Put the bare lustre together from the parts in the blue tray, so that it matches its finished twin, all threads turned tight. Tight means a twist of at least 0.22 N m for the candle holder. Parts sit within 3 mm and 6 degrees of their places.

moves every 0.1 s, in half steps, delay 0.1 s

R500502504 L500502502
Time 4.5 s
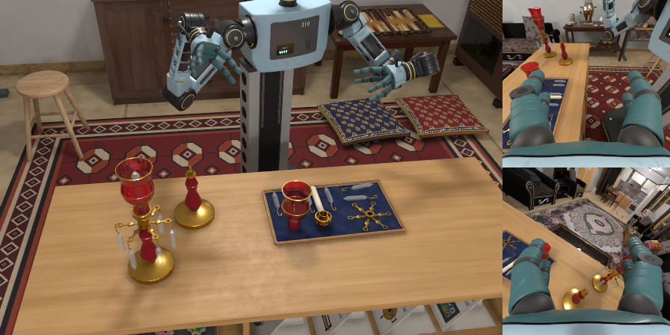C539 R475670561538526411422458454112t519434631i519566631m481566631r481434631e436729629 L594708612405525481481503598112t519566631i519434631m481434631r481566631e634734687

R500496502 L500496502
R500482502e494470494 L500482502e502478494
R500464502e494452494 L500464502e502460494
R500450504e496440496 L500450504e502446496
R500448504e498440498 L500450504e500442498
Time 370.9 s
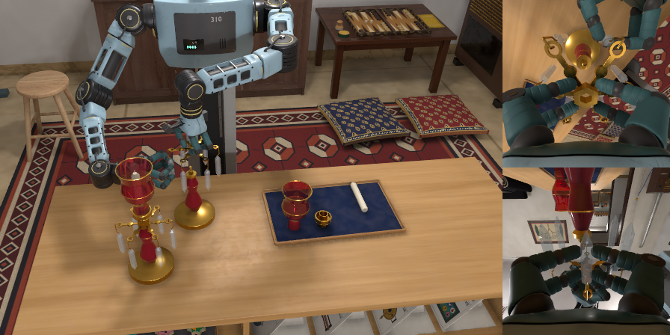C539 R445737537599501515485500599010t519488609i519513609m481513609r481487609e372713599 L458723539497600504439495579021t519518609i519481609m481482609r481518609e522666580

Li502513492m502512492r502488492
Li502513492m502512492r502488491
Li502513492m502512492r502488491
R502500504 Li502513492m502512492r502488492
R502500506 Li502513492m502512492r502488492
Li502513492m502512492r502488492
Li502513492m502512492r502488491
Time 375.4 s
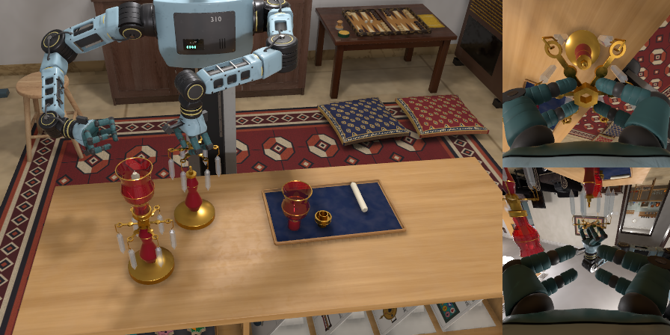C539 R398721552595501469531500595024t519480609i519520609m481520609r481480609e338689638 L458722538497600504439495579021t519518609i519481609m481482609r481518609e522666580

Li502513492m502512492r502488492
Li502513492m502512492r502488491
R502500502 Li502513492m502512492r502488491
Li502513492m502512492r502488492
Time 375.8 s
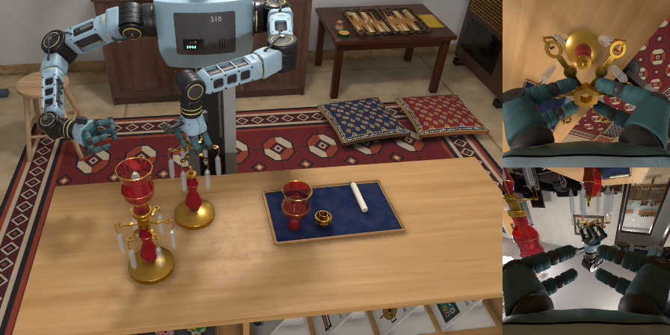C539 R398721552595501470530500595024t519480609i519520609m481520609r481480609e338689638 L458722538497600504439495579021t519518609i519481609m481482609r481518609e522666580

L500508502i502513492m502512492r502488492
L498520500500498500500i502513492m502512492r502488492
L492534496500496500500i502513492m502512492r502488491
L490546494500494500500i502513492m502512492r502488491
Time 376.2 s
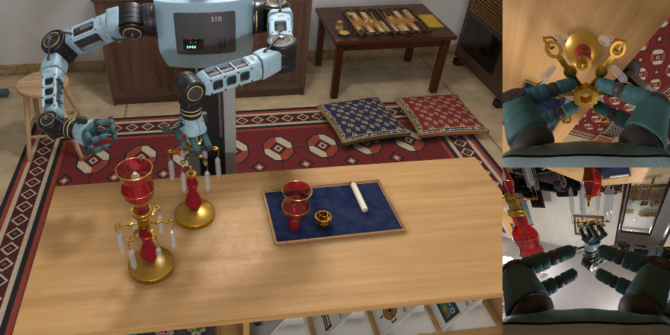C539 R398721552595501470530500595024t519480609i519520609m481520609r481480609e338689638 L457724538497600504439495579021t519518609i519481609m481482609r481518609e522666580

L488550494500494500500i502513492m502512492r502488492
L490552494500494500500i502513492m502512492r502488492
L492544496500494500500i502513492m502512492r502488492
L496536498i502513492m502512492r502488491
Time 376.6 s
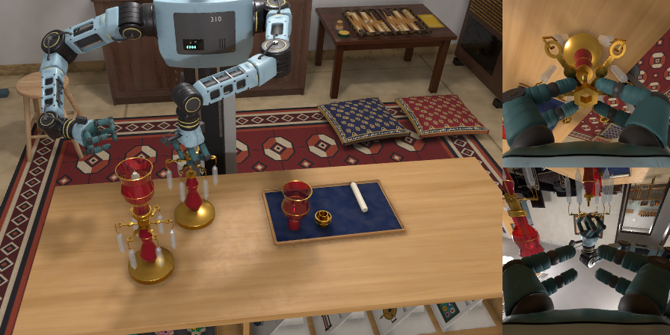C539 R398721552595501470530500595024t519480609i519520609m481520609r481480609e338689638 L455732537497600505436495577021t519518609i519481609m481482609r481518609e518670581

L498522500i502513492m502512492r502488491
Li502513492m502512492r502488492
Li502513492m502512492r502488492
Li502513492m502512492r502488492
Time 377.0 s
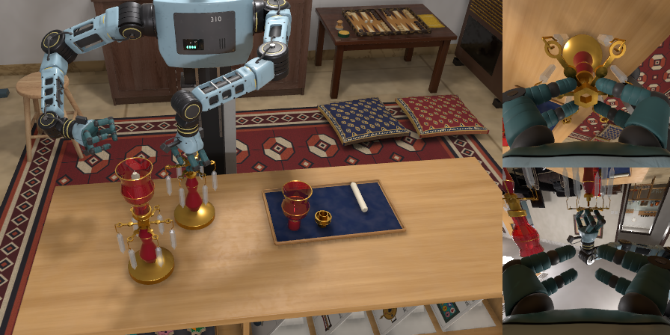C539 R398721552595501470530500595024t519480609i519520609m481520609r481480609e338689638 L454736536497600505435495576021t519518609i519481609m481482609r481518609e516672581

Li502513492m502512492r502488491
Li502513492m502512492r502488491
Li502513492m502512492r502488492
Li502513492m502512492r502488492
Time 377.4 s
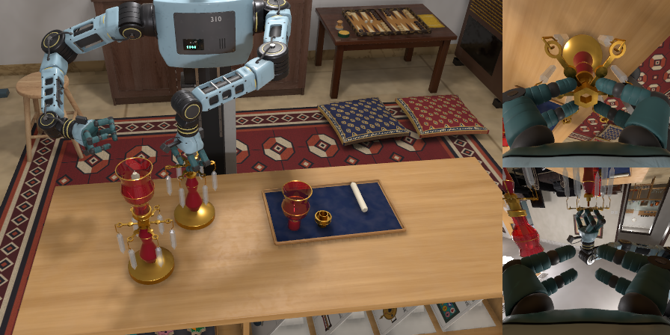C539 R398721552595501470530500595024t519480609i519520609m481520609r481480609e338689638 L454736536497600504435495576021t519518609i519481609m481482609r481518609e516672581

Li502513492m502512492r502488492
Li502513492m502512492r502488491
Li502513492m502512492r502488491
Li502513492m502512492r502488492
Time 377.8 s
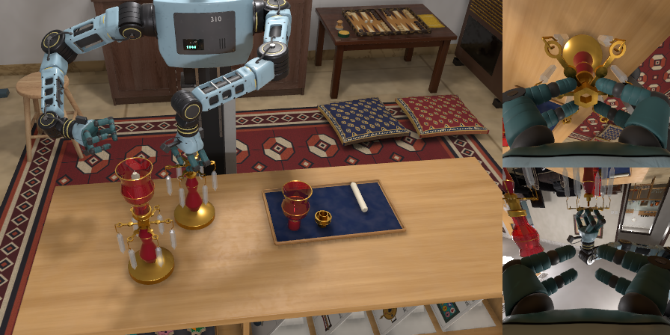C539 R398721552595501470530500595024t519480609i519520609m481520609r481480609e338689638 L454736536497600504435495576021t519518609i519481609m481482609r481518609e516672581

L504504502i502513492m502512492r502488492
L504508502498504500500i502513492m502512492r502488492
L504514502i502513492m502512492r502488491
L502514502498504500500i502513492m502512492r502488491
L502514502i502513492m502512492r502488492
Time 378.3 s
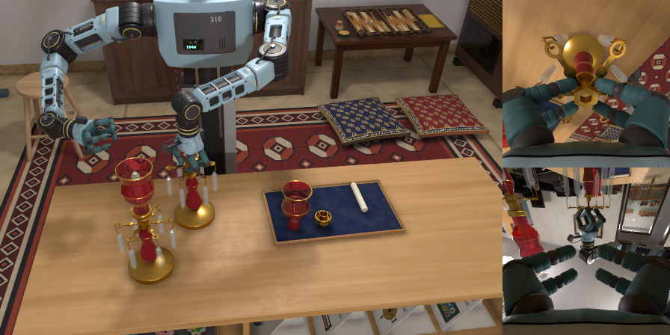C539 R398721552595501470530500595024t519480609i519520609m481520609r481480609e338689638 L455737536497600504436495577021t519518609i519481609m481482609r481518609e517673581

L502514502500502500500i502513492m502512492r502488492
L502514504i502513492m502512492r502488492
L502514504i502513492m502512492r502488491
L502514504i502513492m502512492r502488491
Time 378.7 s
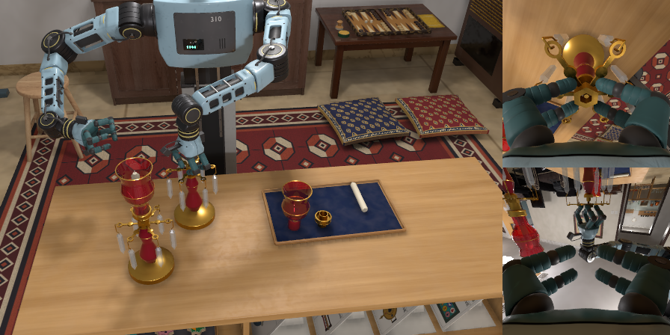C539 R398721552595501470530500595024t519480609i519520609m481520609r481480609e338689638 L455740536497600504437495577021t519518609i519481609m481482609r481518609e516674581

L502514502500498500500i502513492m502512492r502488492
L502514502500496500500i502513492m502512492r502488492
L502514502500494500500i502513492m502512492r502488491
L504496504500502500500i502513492m502512492r502488491
